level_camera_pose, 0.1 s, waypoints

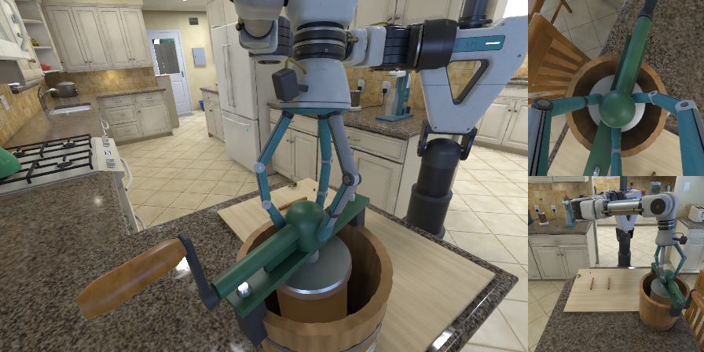R 47 212 286, -7 98 -21, -49 15 86, 51, tips 0 -30 199, 28 17 200, -28 17 199. Base. Camera 497, -2 43 90, 100 6 0
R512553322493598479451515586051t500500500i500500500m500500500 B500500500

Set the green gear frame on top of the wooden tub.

R512543324492597479451515586055t500497500i502501500m498502500
